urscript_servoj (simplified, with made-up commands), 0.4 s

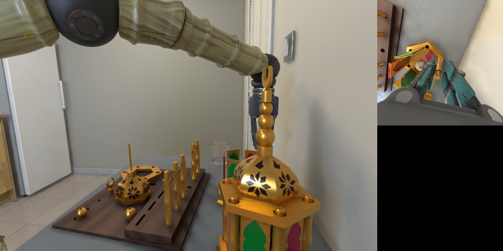R joints 107 9 43 40 -45 -78 -44, 1029 -143 172, 0 0 -100, 89 -45 0, 21. Torso joints 581. Base. Camera 637 -674 334, 27 95 -16, 96 -28 -3
servoj([1.8676, 0.1520, 0.7527, 0.7068, -0.7770, -1.3585, -0.7694])
rq_move(208)
set_torso([0.581])
set_base([0.000, 0.000, 0.0000])

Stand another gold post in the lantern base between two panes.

servoj([1.9856, 0.1838, 0.7400, 0.9059, -0.7641, -1.3224, -0.6715])
rq_move(205)
set_base([0.000, 0.000, 0.0002])
